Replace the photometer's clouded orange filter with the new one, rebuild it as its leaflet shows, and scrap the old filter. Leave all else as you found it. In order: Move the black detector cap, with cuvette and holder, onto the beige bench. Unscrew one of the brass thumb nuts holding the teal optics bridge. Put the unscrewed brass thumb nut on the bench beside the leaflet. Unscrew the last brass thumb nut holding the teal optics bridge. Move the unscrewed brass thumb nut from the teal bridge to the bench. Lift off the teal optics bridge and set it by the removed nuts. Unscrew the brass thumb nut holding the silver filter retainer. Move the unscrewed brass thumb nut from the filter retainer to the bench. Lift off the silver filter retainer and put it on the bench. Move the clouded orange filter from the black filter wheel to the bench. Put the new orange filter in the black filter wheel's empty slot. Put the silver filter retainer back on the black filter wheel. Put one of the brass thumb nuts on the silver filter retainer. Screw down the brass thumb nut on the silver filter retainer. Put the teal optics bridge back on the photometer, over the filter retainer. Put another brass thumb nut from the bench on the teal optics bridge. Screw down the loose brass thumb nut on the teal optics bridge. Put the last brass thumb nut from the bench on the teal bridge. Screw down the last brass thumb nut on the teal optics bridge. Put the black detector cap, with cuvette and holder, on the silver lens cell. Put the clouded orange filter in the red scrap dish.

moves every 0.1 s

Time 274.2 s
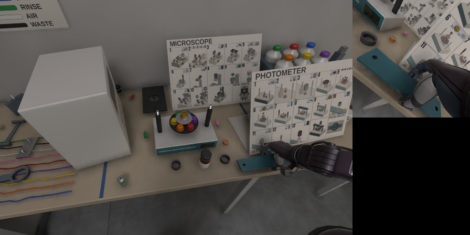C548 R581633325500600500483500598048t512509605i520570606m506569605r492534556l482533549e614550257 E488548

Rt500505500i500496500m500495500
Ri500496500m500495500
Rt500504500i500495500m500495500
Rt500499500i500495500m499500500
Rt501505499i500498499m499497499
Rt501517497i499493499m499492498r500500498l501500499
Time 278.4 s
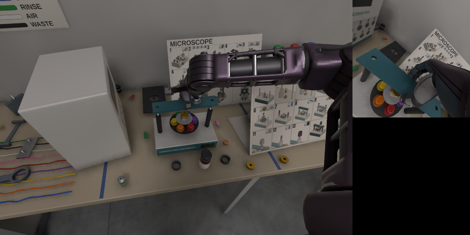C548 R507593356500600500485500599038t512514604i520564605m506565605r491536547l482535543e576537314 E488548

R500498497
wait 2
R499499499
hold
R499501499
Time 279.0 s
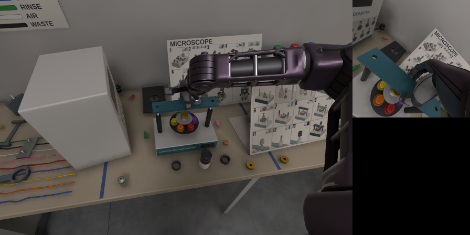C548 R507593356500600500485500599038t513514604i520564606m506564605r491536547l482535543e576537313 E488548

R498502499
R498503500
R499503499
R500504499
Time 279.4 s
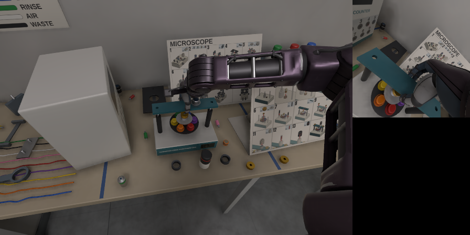C548 R507595356500600500484500599038t513514604i520564606m506564605r491536547l482535543e575538314 E488548

R500504499
R499504499
R499504499t502530491
R499504499
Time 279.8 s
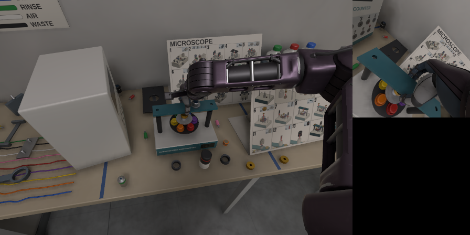C548 R507597356500600500485500599038t513514604i520564606m506564605r491536547l482535543e575539314 E488548

R499504499
R499504498
R499504498
R499504499
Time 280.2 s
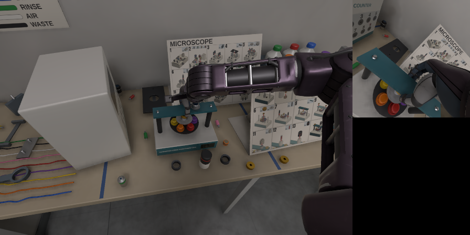C548 R507599356500600500485500599038t513514604i520564606m506564605r491536547l482535543e575541314 E488548

R500504499
R500504499
R499504499
R499504499
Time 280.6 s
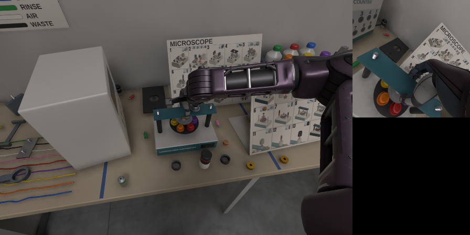C548 R507602356500600500484500599038t513514604i520564606m506564605r491536547l482535543e575542315 E488548

R499504498
hold
R499499499
hold
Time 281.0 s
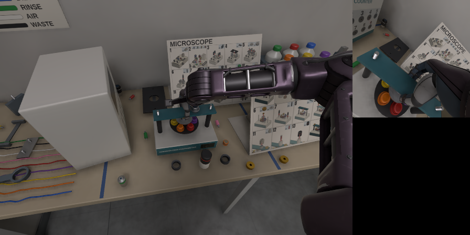C548 R507602356500600500485500599038t513514604i520564605m506564605r491536547l482535543e575542315 E488548

hold
Rt501530491i498484496
hold
hold
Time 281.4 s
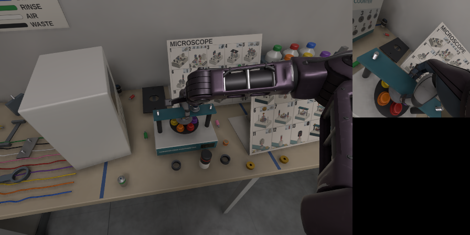C548 R507602356500600500485500599039t512513604i520564605m506564605r491536547l482535543e575542315 E488548

R500500499t501523494i499488498m500488497
Rt500508499i500496499m500496499
Rt500499500i500501500m500501500
Rt500497500i500503500m500503500
Rt500496500i500505500m500505500
Rt500491500i500510500m500510500r500498502l501498502
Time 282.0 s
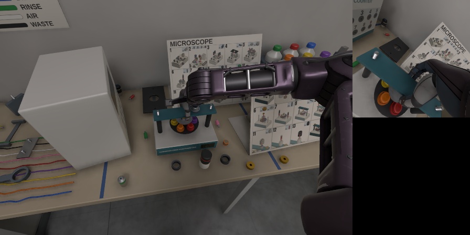C548 R507602356500600500485500599047t512509604i520569605m506569605r491536547l482535543e575542315 E488548

Rt500494500i500506500m499506500r500497503l501498503
Rt500497500r500500504l500499504
Rr500500503
Rt500501500l500500502
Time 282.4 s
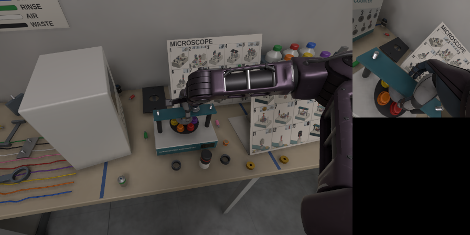C548 R507602356500600500485500599057t512504604i520574605m505574605r491534552l482533547e575542315 E488548

R499497499r500500502
R499486499r500500502l500500501
R500474498500499500500l500500501
R504471495500496500500r500500502l500500501
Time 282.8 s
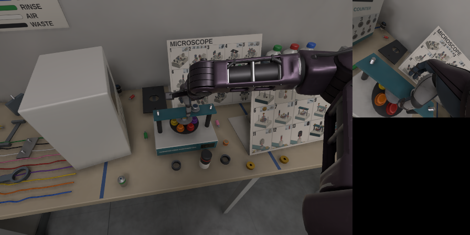C548 R508595355500600500483500599056t512505604i520574605m505574605r491534554l482533548e576540314 E488548

R510475492500493500500l501500501
R521484486500488500500
R532493480500484500500l500500501
R540503476500479500500
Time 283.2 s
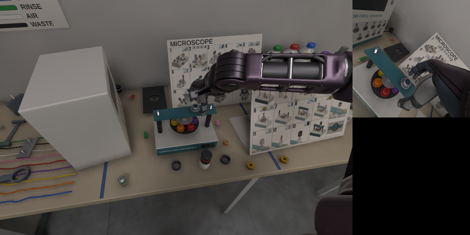C548 R518590349500600500464500593056t512505604i520574605m505574605r491534555l482533550e588539305 E488548

R542511474500475500500l500500501
R542516474500472499500
R540519475500471499500
R539523475499470500500
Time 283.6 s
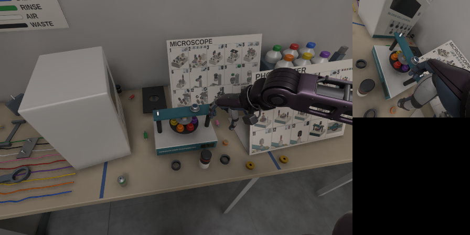C548 R537597338500600500429500570056t512505604i520574605m505574605r491534555l482533550e605547285 E488548

R539525476499470500500
R538526478500472500500
R536528478500474500500
R534531479500476499500
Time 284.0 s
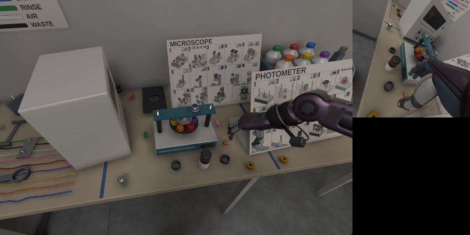C548 R553609328499600500407499537056t512505604i520574605m505574605r491534555l482533550e611553269 E488548

R531532481500480499500
R524530486500487499500
R517527490500492499500
R510521494
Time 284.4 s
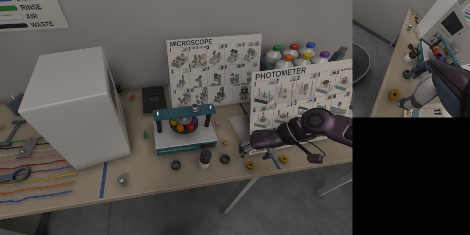C548 R563622322500600500402500520056t512505604i520574605m505574605r491534555l482533550e612554265 E488548

R505515497
R501508498
hold
R499500500
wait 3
R498499501
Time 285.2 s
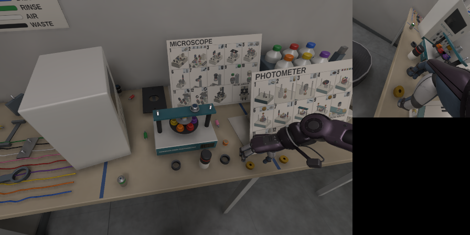C548 R564625322500600500402500520056t512505604i520574605m505574605r491534555l482533550e612554265 E488548

hold
hold
R499500500
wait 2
R500508500t500505500i500495500m500495500
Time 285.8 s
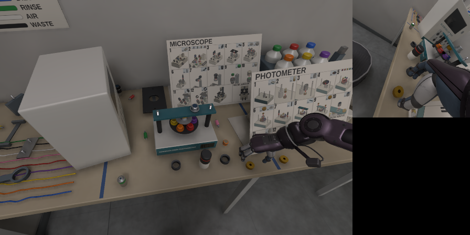C548 R564625322500600500402500520056t512505604i520574605m505574605r491534555l482533550e612554266 E488548

R501517500
R501520500t500505500i500495500m500495500
R500520500t500504500i500495500m500495500
R499516499t500504500i500495500m500495500
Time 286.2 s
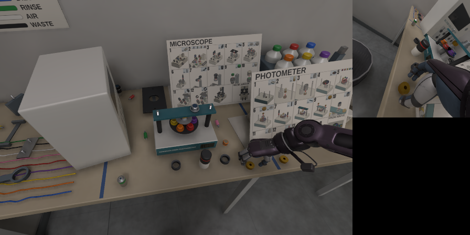C548 R564633322500600500402500520044t513511605i520567605m505568605r491534555l482533550e611555269 E488548

R499511499t501500500i500499500m500499500
R499506499t500508499i499496499m500496499l500500499
Rt500502500i500499500m500499500l501500500
Rt500510499i500494500m500494499l501500499
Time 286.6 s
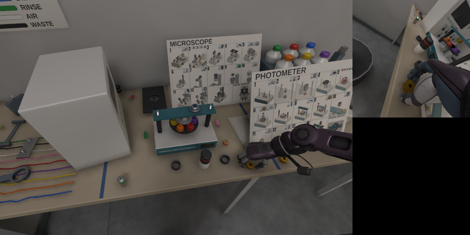C548 R564636322500600500402500520035t513516604i520563605m505564605r491534555l482533550e611555271 E488548

Rt500498500i500501500m500501500l500499500
Rt500503500i500495500m500496500
Rt500503500i500496500m500496500
Rt500504500m500496500
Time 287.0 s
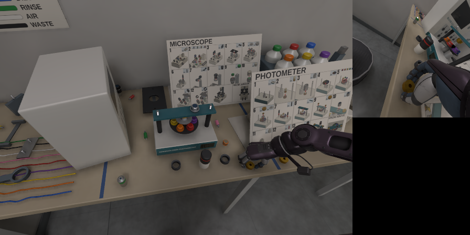C548 R564636322500600500402500520027t513519604i520559605m505560605r491534555l482532550e611555271 E488548

Rt500503500i500495500m500496500l501501500
Rt500501500m500496500
Rt500498500i500501500m500496500
Rt500503500i500499500m501500500
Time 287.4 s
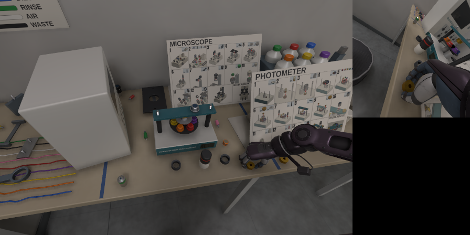C548 R564636322500600500402500520024t513519604i520556605m505556605r491534555l482533550e611555271 E488548

Rt501510498i499496499m500498499r500500499l500500499
Rt501512498i499494499r500500498l500500498
Rt500509498i499496499
Rt500509498i499495499m500496499r500500498l501500498
Rm500496498r500500498l501500498
